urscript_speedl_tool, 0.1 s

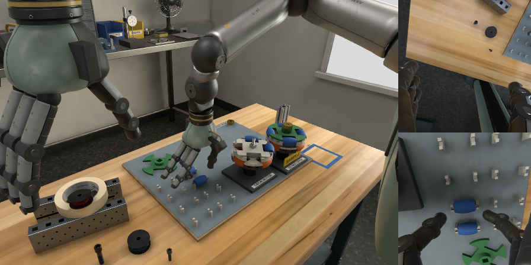R 6 442 591, 0 100 0, -78 0 -62, 53, tips 0 -36 145, 23 100 132, 0 34 146, -23 101 131. L -135 175 262, 0 100 0, 58 0 81, 126, tips 0 76 145, 23 -74 147, 0 -74 147, -23 -74 147. Base. Camera 513, 0 49 87, 100 0 0

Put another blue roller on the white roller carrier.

speedl(in_tool([0.000, 0.000, 0.000, 0.00, 0.00, 0.00]), a=5) # right
rq_move(148) # right
set_thumb([0.000, 0.000, 0.000]) # right
set_index([0.000, 0.000, 0.000]) # right
set_middle([0.000, 0.000, 0.000]) # right
set_ring([0.000, -0.013, 0.005]) # right
speedl(in_tool([-0.002, 0.003, -0.002, 0.00, 0.00, 0.00]), a=5) # left
rq_move(0) # left
set_thumb([0.000, 0.000, 0.000]) # left
set_index([0.000, 0.000, 0.000]) # left
set_middle([0.000, 0.000, 0.000]) # left
set_ring([0.000, 0.000, 0.000]) # left
set_base([0.000, 0.000, 0.00])
